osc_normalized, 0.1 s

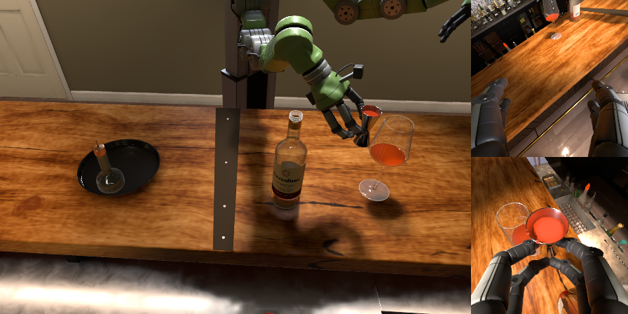R 718 -446 1340, 65 25 -71, 38 -93 2, 13, tips 19 -16 146, 18 14 146, -18 5 143, -18 -6 143. L 673 224 1346, 27 -75 -60, -95 -12 -28, 126, tips 18 74 147, 18 -74 147, -18 -74 147, -18 74 147. Camera 1018 -1071 1851, -56 48 -68, 66 75 -1

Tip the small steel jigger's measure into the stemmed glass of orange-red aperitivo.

[0.009, 0.039, -0.060, -0.083, 0.033, 0.000, 0.99, 0.000, 0.000, 0.000, 0.000, 0.000, 0.000, 0.000, 0.000, 0.000, 0.000, 0.000, 0.000, 0.000, 0.000, 0.000, 0.000, 0.000, 0.000, -1.00, 0.000, 0.000, 0.000, 0.000, 0.000, 0.000, 0.000, 0.000, 0.000, 0.000, 0.000, 0.000]
